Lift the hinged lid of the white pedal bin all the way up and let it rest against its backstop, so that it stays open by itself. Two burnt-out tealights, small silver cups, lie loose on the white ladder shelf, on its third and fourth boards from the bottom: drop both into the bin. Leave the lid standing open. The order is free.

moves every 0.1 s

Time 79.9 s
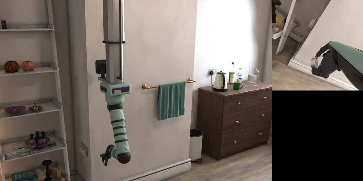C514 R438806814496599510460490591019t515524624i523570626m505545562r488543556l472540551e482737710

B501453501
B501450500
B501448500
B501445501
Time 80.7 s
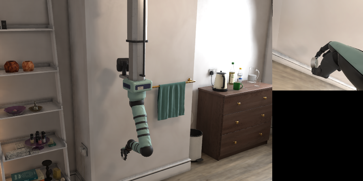C514 R480806841496599510460490591019t515524624i523570626m505545562r488543556l472540551e523737737

B502434501
B502432501
B502430502
B502429502
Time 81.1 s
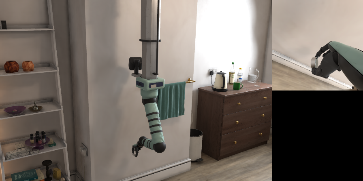C514 R502806855496599510459490591019t515524624i523570626m505545562r488543556l472540551e549737753

B501429501
B501428501
B502427501
B502426501
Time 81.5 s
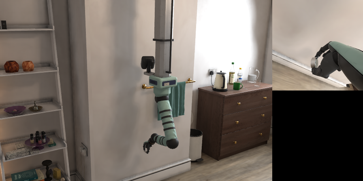C514 R533806875496599509459490591019t515524624i523570626m505545562r488543556l472540551e576737770

Rt501511498 B502425501
B502425501
B502425501
B502426502
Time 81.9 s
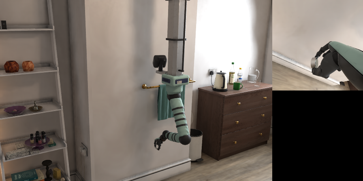C514 R557806891496599509459490591019t514524624i523570626m505545562r488543556l472540551e604737789

B502426502
B501426501
B501427501
B502429501
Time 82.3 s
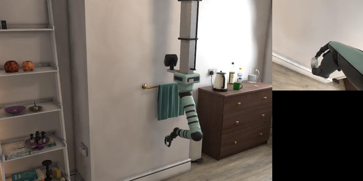C514 R588806911496599509458490590019t514524624i523570626m505545562r488543556l472540551e632737807

B502430501
B502431501
B501432501
B501434501
